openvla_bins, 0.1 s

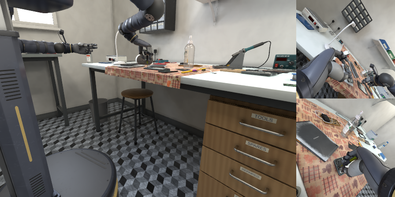R -8 -247 953, 14 94 30, 99 -13 -6, 8, tips 15 35 124, 24 59 126, 6 57 126, -10 41 66, -22 39 59. L -383 -367 1048, 97 7 -23, -24 28 -93, 35, tips 15 -22 124, 24 -72 125, 6 -72 125, -10 -40 66, -22 -39 59. Base. Camera 856, 0 -96 -29

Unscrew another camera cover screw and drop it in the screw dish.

128 128 128 128 128 128 13 128 130 128 128 128 128 128 129 128 128 128 128 128 128 128 128 128 128 128 128 128 92 128 128 128 128 128 128 128 128 128 128 128 128 128 128 128 128 128 128
